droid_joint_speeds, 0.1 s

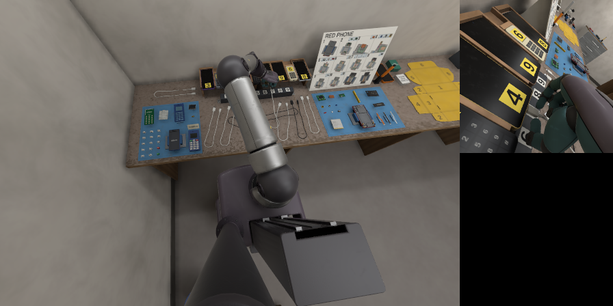R joints -15 74 -39 61 -12 52 99, 670 -183 71, -2 -16 -99, 1 -99 16, 8, tips 16 31 106, 18 63 108, 7 44 65, -10 42 58, -22 41 52. Torso joints 733. Base. Camera -1 147 792, 36 -5 -93, -13 -99 0

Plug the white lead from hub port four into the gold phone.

[0.15, -0.20, 0.18, 0.19, 0.12, -0.18, -0.22, 0.92, 0.000, 0.000, 0.000, 0.000, 0.000, 0.000, 0.000, 0.003, 0.015, 0.000, 0.000, 0.000, 0.000, 0.000, 0.000, 0.000, 0.000, 0.000, 0.00]
